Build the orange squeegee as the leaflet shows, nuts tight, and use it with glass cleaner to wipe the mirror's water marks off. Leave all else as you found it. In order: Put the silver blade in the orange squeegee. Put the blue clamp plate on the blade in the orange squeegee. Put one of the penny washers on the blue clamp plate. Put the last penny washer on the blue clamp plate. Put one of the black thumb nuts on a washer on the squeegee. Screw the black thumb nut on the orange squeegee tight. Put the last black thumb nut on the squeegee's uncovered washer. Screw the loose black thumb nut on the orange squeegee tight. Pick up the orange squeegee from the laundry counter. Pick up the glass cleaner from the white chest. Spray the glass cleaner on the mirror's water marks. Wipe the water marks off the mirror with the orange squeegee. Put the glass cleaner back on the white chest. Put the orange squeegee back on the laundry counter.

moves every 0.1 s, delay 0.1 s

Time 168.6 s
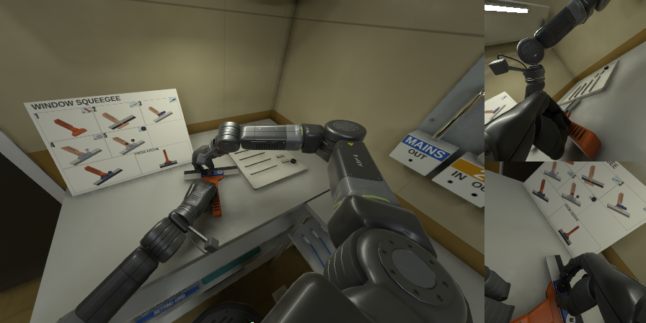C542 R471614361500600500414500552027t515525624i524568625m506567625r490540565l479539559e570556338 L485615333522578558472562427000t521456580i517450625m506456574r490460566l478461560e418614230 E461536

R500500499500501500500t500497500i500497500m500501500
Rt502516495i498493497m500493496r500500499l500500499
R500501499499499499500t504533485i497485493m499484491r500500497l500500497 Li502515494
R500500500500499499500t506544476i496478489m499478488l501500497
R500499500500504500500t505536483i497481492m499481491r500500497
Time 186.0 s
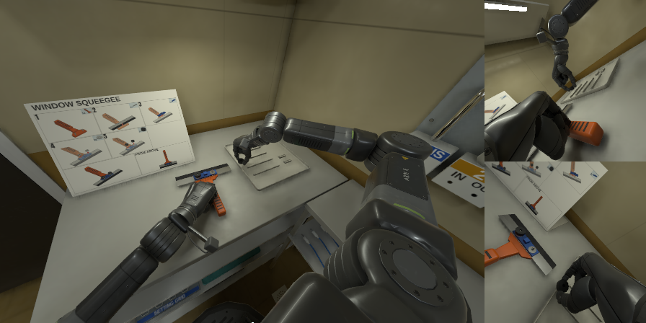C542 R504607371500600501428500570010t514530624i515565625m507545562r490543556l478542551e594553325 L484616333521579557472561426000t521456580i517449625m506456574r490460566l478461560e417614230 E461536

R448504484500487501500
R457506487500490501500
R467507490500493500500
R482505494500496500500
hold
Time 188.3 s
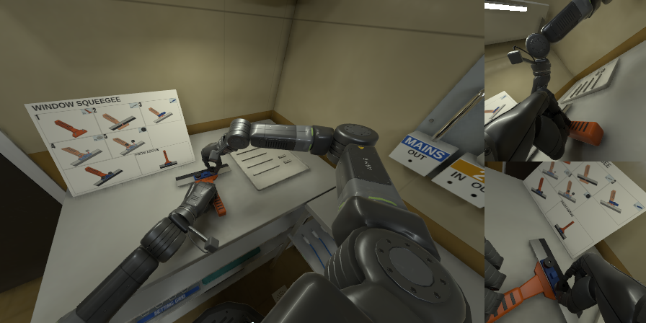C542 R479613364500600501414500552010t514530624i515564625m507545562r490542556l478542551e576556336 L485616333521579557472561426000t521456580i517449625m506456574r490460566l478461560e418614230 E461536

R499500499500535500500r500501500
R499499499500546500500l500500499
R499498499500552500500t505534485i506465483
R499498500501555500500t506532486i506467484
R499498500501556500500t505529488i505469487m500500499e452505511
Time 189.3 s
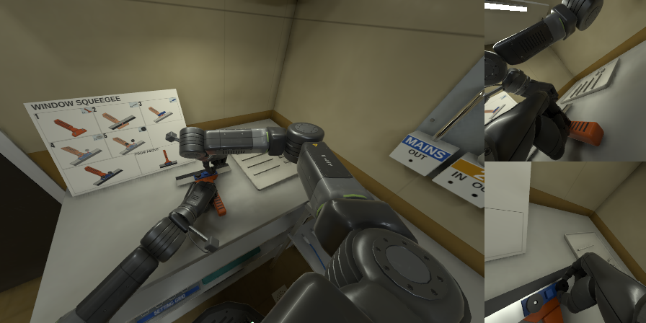C542 R479614364500600500548500588010t514530624i515564625m507545562r490543556l478542551e546561342 L485615333521579557472561426000t521456580i517450625m506456574r490460566l478461560e418614230 E461536

Rt500499500i500501500
Rt500499500i500501500
Rt500497500i500503500
Rt501491500i500508500m500499504r500500503l500499501
Rt501493500m500499506r500498506l501498505
Ri500503500m500500506r500499503l500499504
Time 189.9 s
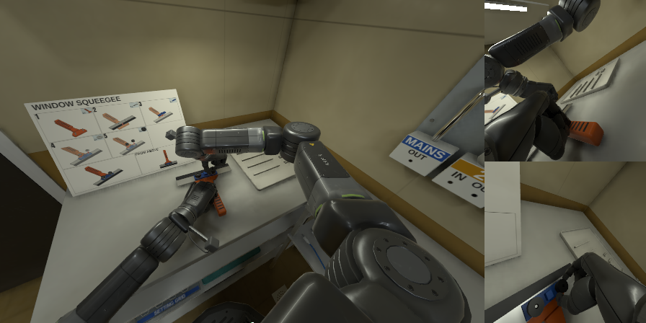C542 R479614364500600500552500585018t514525624i515570626m507545564r490543557l478541551e544561342 L485615333521579557472561426000t521456580i517449625m506456574r490460566l478461560e418614230 E461536

Rm500500506r500498505l500499503
R499493499m500499505r500498504l501498503e500493501
R499485499t501500500l501498503e500484501
R500479499r500500502e500478501
R500478499r500500502l500500501e500477500
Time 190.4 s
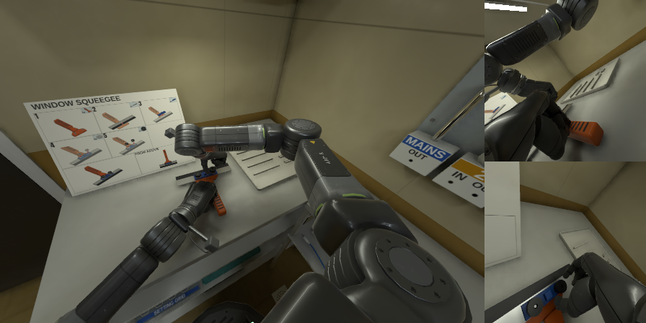C542 R479610364500600500552500586023t515520624i515573626m507543573r490540565l479538557e544555342 L485615333521579557472561426000t521456580i517449625m506456574r490460566l478461560e418614230 E461536

R500484499m499501501l500501501e500483500
R499491500
Rl500501501
hold
Rl500500501
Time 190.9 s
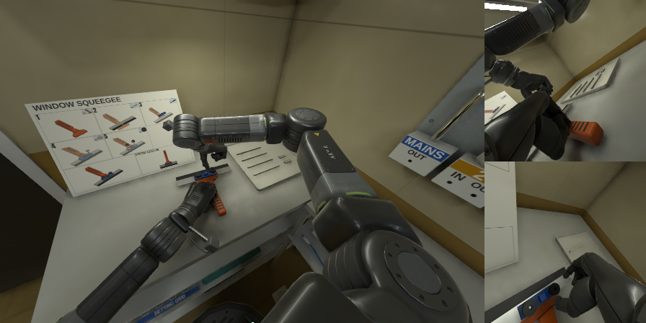C542 R479605364500600500552500586023t515520624i515573626m506544574r490540566l479539559e544551342 L485616333521579557472561426000t521456580i517449625m506456574r490460566l478461560e418614230 E461536

Rt500499500i500502500m500500501
Rt500492501i501511501m500501513
Rt500480501i503522501m499514535
Rt500472499i507527499m498545547
Rt500476498i506521497m501556536
Ri506511497m502547515
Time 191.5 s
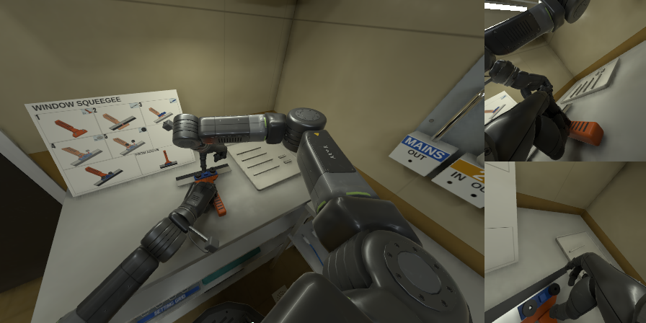C542 R479605364500600500552500586072t515498625i520599626m504569619r490540566l478539560e544551342 L485616333521579557472561426000t521456580i517449625m506456574r490460566l478461560e418614230 E461536

Ri503504499m502525502
hold
Ri500501500m500500499
R500499499500487500500t500505501i500494500m500492499
R500499499500465500500t500511501i500488501m500488500
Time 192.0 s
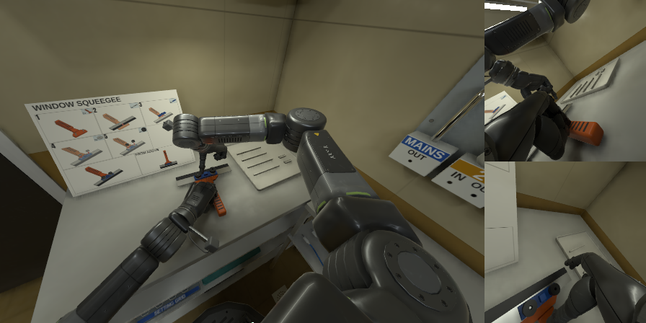C542 R479605364500600500546500589096t515489623i523602625m506602625r490540566l478539560e545551342 L485616333521579557472561426000t521456580i517449625m506456574r490460566l478461560e418614230 E461536

R501499499500451500500t500514501i500488500m500487501
R501499499500446500500t500513500i500489500m500487501e551497493
R500499499500445500500t500511500i500489500m500488500
R500499499500444500500t500512500i500489500m500488500 Li500502499
R500499499500447500500t500512500i500489500m500488500
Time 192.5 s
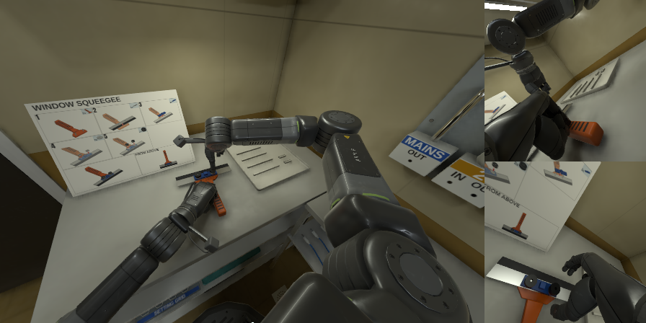C542 R479605364501600500465500594062t515507624i524585626m506584626r490540566l478539560e564550340 L485616333521579557472561426000t521456580i517449625m506456574r490460566l478461560e418614230 E461536

R500498500500452501500t500511500i500489500m500489500e528497490
R499499500500459501500t500509500i500495500m500494500
R499501501500475501500t500502500i500495500m500497500
R499504500t500503500
R499505500t500502499i500497499m500497499
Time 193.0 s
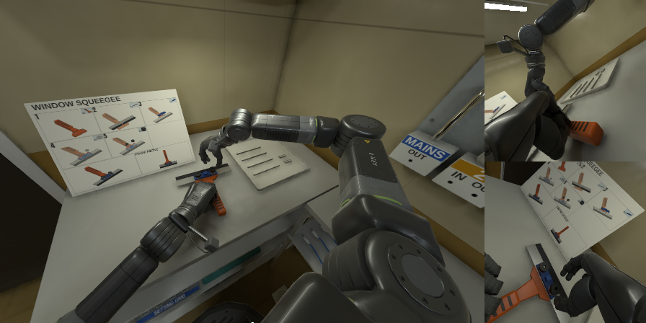C542 R479606364500600501414500552037t515520625i524572626m506572626r490540566l478539560e576551336 L485615333521579557472561426000t521456580i517449625m506456574r490460566l478461560e418614230 E461536

R499505499t501512498i500493499m500494498r500500498l501501498
R500505500t500502500i500499500m500499500r500500499l501500500
R500505499t500499501i500502501m500502501r500501500
Rr500500501l500500501
R499500499i500502500m500502500
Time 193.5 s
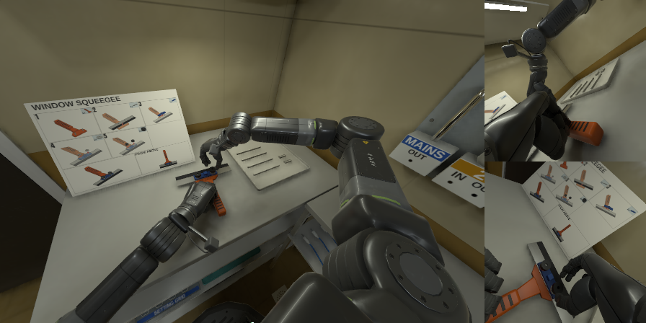C542 R479609364500600501415500552032t515523625i524571626m506571626r490540566l479539559e576551336 L485615333521579557472561426000t521456580i517449625m506456574r490460566l478461560e418614230 E461536

hold
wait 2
R500505500
R500511500499499500500t500501500i500498500m500498500
R500513500
R499510499t500504500i500497500m500498500
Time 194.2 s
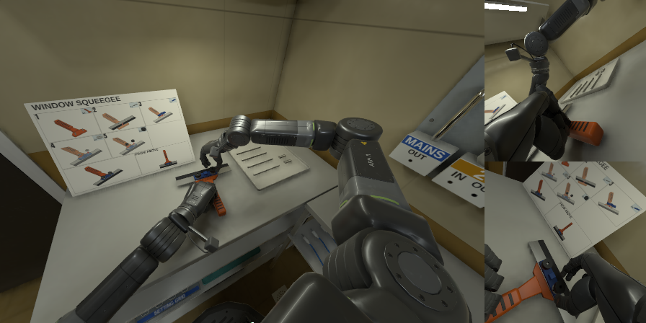C542 R479611364500600500414500551032t515523625i524570625m506571625r490540566l479539559e576552336 L485615333521579557472561426000t521456580i517449625m506456574r490460566l478461560e418614230 E461536

R499505499t500506500i500495500m500495500
R500501500500499500500t500506500i500495500
R500499500500501500500t500506500i500495500m500495500
R500499500500506500500t500500499i500496500m500495500
R499500499500520500500t501513496i499495498m500495498r500500499l500500499
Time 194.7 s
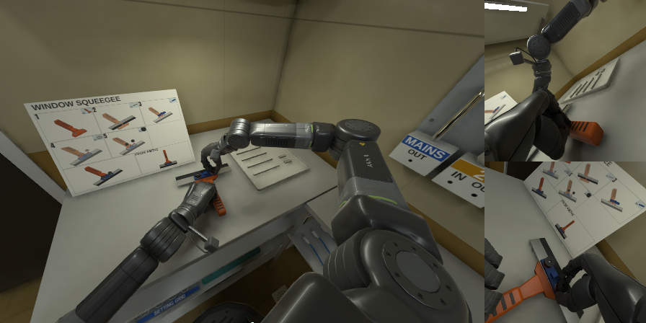C542 R479613364500600499415500552022t515528625i524564626m506565625r490540566l479539559e575553336 L485615333521579557472561426000t521456580i517449625m506456574r490460566l478461560e418614230 E461536

R499500499500535500500t502528489i498488495m499490495r500500497l500500497
R499499499501545499500t504537483i497484493m499485492
R499498500501551499500t505538482i497482493m499484492r500500497e467501511
R499498501501553500500t506540480i497480492m500482491r500500497l501501498
R499498501501554500500t506539480r500500497l501501498
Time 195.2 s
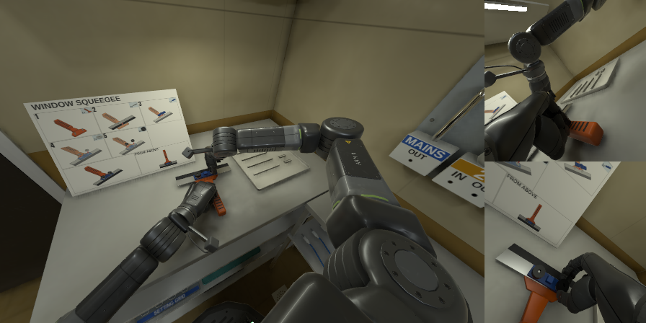C542 R479614364500600499477501597017t515531624i523563625m506563624r490540562l479540556e564554340 L485615333521579557472561426000t521456580i517449625m506456574r490460566l478461560e418614230 E461536

R499498501500555499500t505538481i498481493m500484492r500500497l501501498e450502508
R499498500500554499500t505535484i498483494m498485493r500500497l500500498
R499498500501541499500t505532486i498485495m498487494l500500498
R499498500501520499500t505529488i498488496m499488495r500501497l500500498
Rt504526490i498489496m500490496l500501498
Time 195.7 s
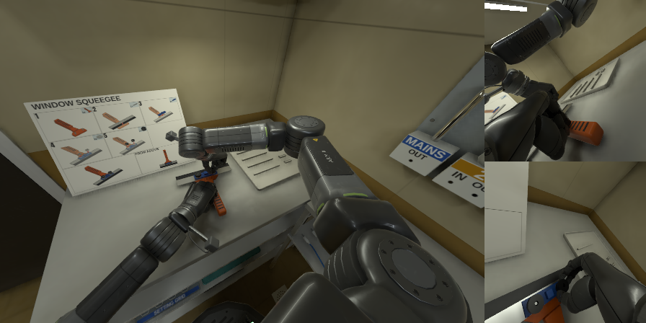C542 R479614364500600500548500587017t514531624i524562625m506563624r491540559l479540553e546556342 L485615333521579557472561426000t521456580i517449625m506456574r490460566l478461560e418614230 E461536

Rt504524491i498490496m500491496
R500498500t504521493i498491497m499492496
R500498500499501500500t502510497i499495498m500496498
Rt499500500i500499500m500499500l500499501
R500498500500488500500t500499500i500501500m501501500
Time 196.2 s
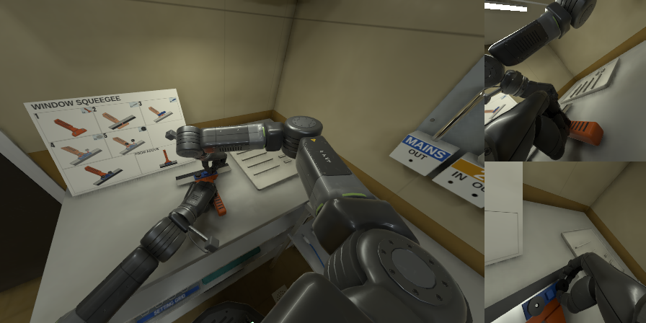C542 R479614364500600500551501586019t515529624i524563625m506564625r491541557l479541552e544557342 L485615333521579557472561426000t521456580i517449625m506456574r490460566l478461560e418614230 E461536

R500498500500466500500t500499500i500501500m500502500e529493499
R500499499500451500500t500499500i500502500m500502500
R501499499500445500500t500498499i500504500m500503500
R501500499500445500500t500496499i500504500m500504500r500499502l500500502e550495490
R500499499500444500500t500496500r500499506 Li500503498
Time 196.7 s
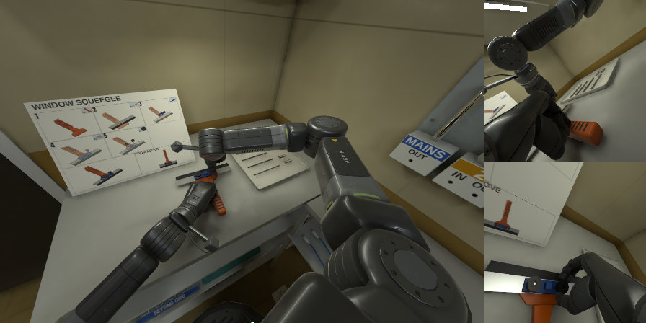C542 R479614364500600500475501597027t515526624i524567625m506568625r491541557l478540553e564555340 L485615333521579557472561426000t521456580i517449625m506456574r490460566l478461560e418614230 E461536

R499499499500447501500t500498501l501499505
R500500499499453501500i500501501e527495491
R500499499499459501500t500503500i500499500m500498500r499501504l501499505
R499498500500474501500t500506500i500496501m500496501l500500503
R499498500500489501500t500506500i500495500
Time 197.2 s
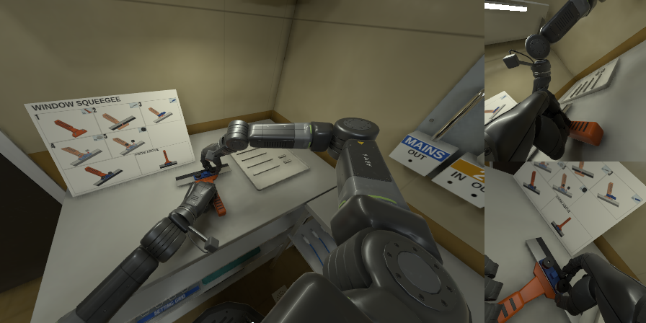C542 R478614364500600499416501555029t515525624i524568625m506568625r490540564l479539559e574553336 L485616333521579557472561426000t521456580i517449625m506456574r490460566l478461560e418614230 E461536

R499499499500499500500t500505500i500495500m500496500r500500501
R499499499500505500500t500501500i500498500m500499500
R499500499500520500500t501513496i499494498m500494498r500500499l500500499
R499500499500536500500t503529489i498486495m499488494r500500497l500500497
R499499499500546500500t506539481i497481492m499482491l501500497
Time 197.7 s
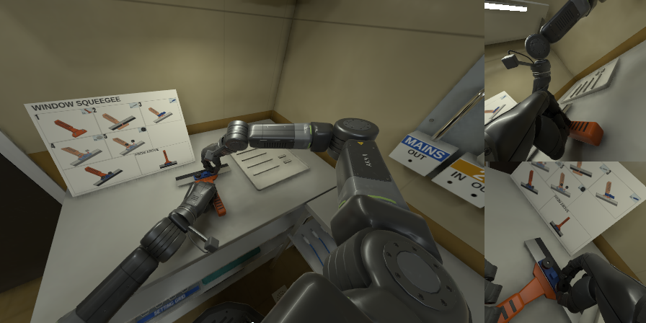C542 R478614364500600499425501566020t514529624i524563625m506564625r490540565l479539559e574553336 L485616333521579557472561426000t521456580i517449625m506456574r490460566l478461560e418614230 E461536

R499499500501551500500t506536483r500500497
R499498500501553499500t506536483i497481493m499482492r500500497l501501498
R499498500501554499500t505535484l500500498e453501510
R499498500500554499500t504533486i496483494m500483493r500500497l500500498
R499498500500554499500t504528489i496487495m501487494l500500498
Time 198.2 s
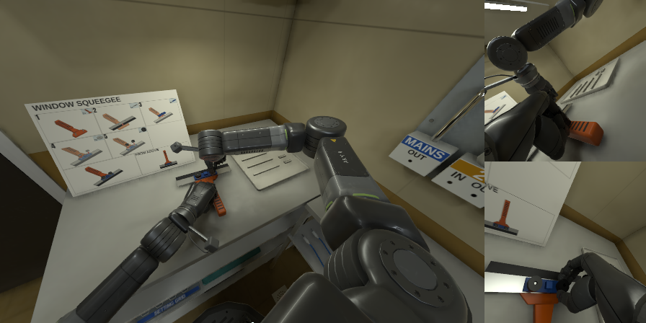C542 R478614364499600499516501599016t514531624i526561625m504563624r490540560l479540555e553555342 L485616333521579557472561426000t521456580i517449625m506456574r490460566l478461560e418614230 E461536

R500498500500541499500t502514496i498494498m501494498r500500499l500500499e463504502
R500498499501521499500t501500500i501500500m499500500r500500501l500500501
R500498499500493499500t501499500i501501500m499500500
R500499499500467500500t501499500i500501500m499501500
R500499499500451500500t501499499i500502499m500502499
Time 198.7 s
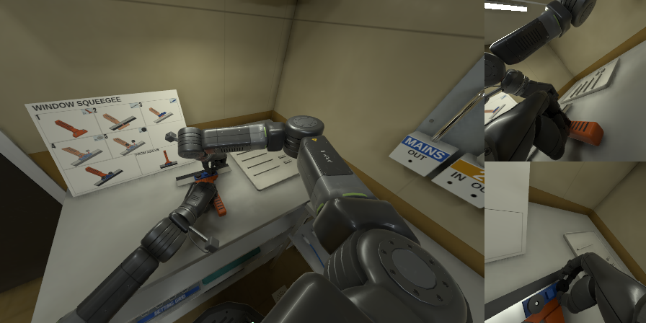C542 R478614364500600500531500595020t514528624i526563625m504565625r490540561l478540555e549556342 L485616333521579557472561426000t521456580i517449625m506456574r490460566l478461560e418614230 E461536

R501499499500446500500t500498499i500503499m500503499e549494494
R500499499500445500500t500495500i499505500m501505500r500500502l500500502
R500499499499445500500i499505501m502504501l501499502
R500499499500447500500i498503501m502502501r500500502l501499503e537496489
R500499500500452501500t501500500i499502500r500500502l500500502
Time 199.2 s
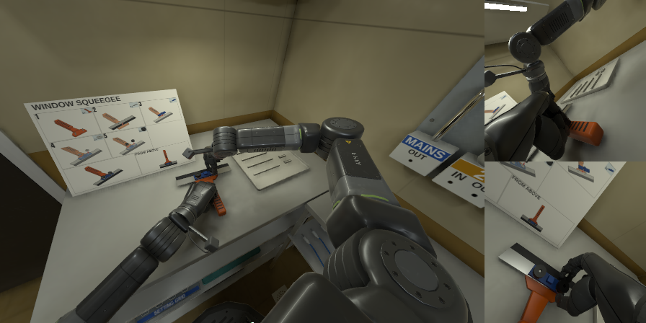C542 R478614364501600499448501585030t514524624i525568625m505569625r490540563l479539557e568554339 L485615333521579557472561426000t521456580i517449625m506456574r490460566l478461560e418614230 E461536

R499499500499459501500t501503500i499497500m501498500r500500503l500500502e516494494
R499499500499474501500t500505500i500495500m500495500
R499498500500489501500m500495500
R500500499500499501500t500504500i500495500m500495500 Li500502499
R500500499500506500500i499498499m500498499
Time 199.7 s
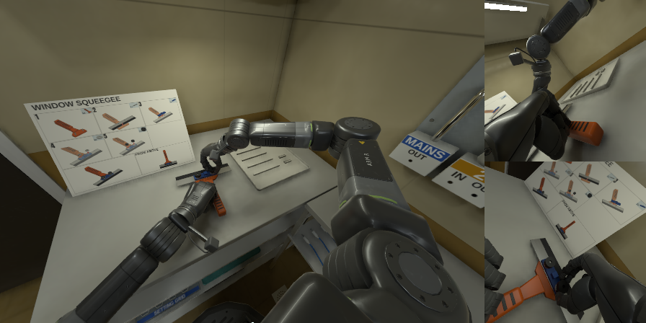C542 R478614364500600500414500551022t515527624i524564625m506565625r490540566l479539559e575552336 L485616333521579557472561426000t521456580i517449625m506456574r490460566l478461560e418614230 E461536

R500500499500520500500t502517495i499493498m500493497r500501498l500500499
R499500499500535500500t503528489i498487495m499487494r500500497l501500497
R499499500500545500500t504530488i498486495m499486494
R499499500500551499500t504532485i497484493m499484492r500500497l501501497
R499498500501554499500t505535483i497482493m500482491r500500497l501500497
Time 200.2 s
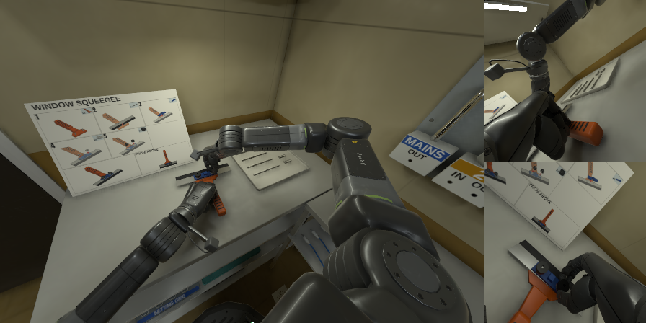C542 R478614364500600499450501587017t515531623i524562625m505563625r490540563l479539557e571553338 L485616333521579557472561426000t521456580i517449625m506456574r490460566l478461560e418614230 E461536

R499498500501555499500t505537481i497481492m500481491l500500498e453502510
R499498500501554500500t505535482m500482491r500500497l500500498
R499498500500554499500t504531486i497484494m500484493e451504505
R500498500500542499500t502516495i498492498m500492497r500500499
R500498499500521499500t500499500i499500500m500499500r500500502l500500501
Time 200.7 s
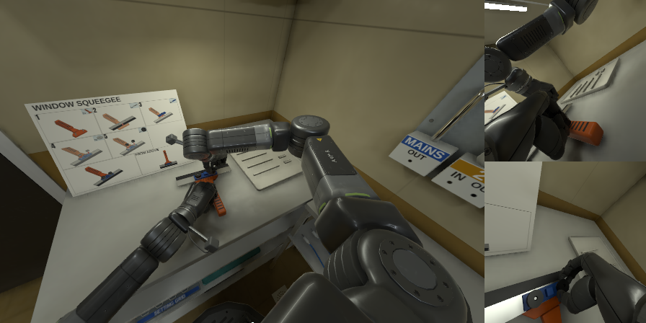C542 R478614364499600500542501591016t514531623i524562625m506564625r490540559l479539553e548555342 L485616333521579557472561426000t521456580i517449625m506456574r490460566l478461560e418614230 E461536

R500498499500493499500i500501500m500501500r500500502
R500499499500467500500t501499500i500502500
R500499499500451500500t500499500i500502500m500502500e544492497
R500499499500445500500t500498500i500503500m500503500l501500500
R500499499500445500500t499497499m500504499
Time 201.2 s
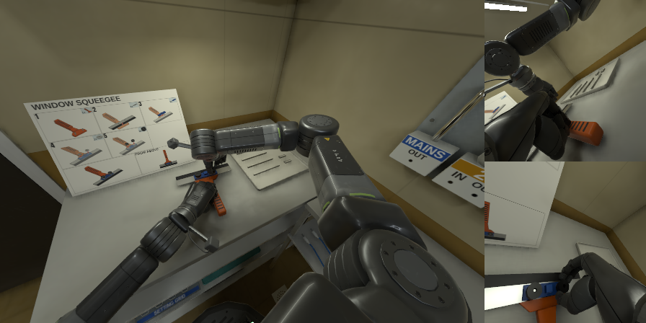C542 R478614364500600500504500600023t515528624i524565625m506566625r491540561l479539555e554555342 L485615333521579557472561426000t521456580i517449625m506456574r490460566l478461560e418614230 E461536

R500499499499444500500m500501499e545497489 Li500503498
R500499499500448500500t500498500i500501500r500500502l500500502
R500498500500453501500i500502500m500500501r500500503l500500503e526493491
R500499500499459501500t500500501i500498500m500499501r499500505l500500505
R499498500500473501500t500503501i500496500m500497501
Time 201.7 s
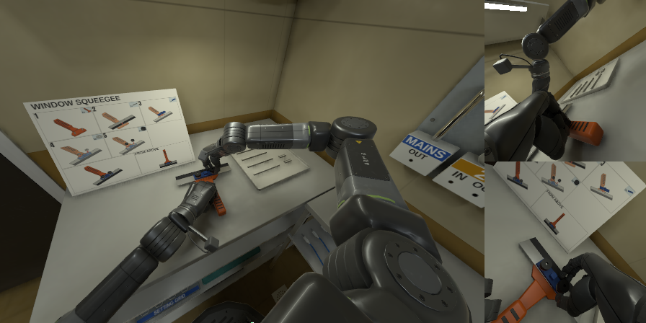C542 R479613364501600500423501564028t515525623i524568625m506568625r491540563l479539557e573552337 L485615333521579557472561426000t521456580i517449625m506456574r490460566l478461560e418614230 E461536

R499499500500489501500m500495500
R499499500500499501500t500504500i500496500m500495500r500500501
R500500499500506500500t500501500i500501500m501500500
R500500499500521500500t501512497i499496499m500496498r500500499l500500499
R499500499500535500500t502523492i498491497m500490495r500500497l500500497
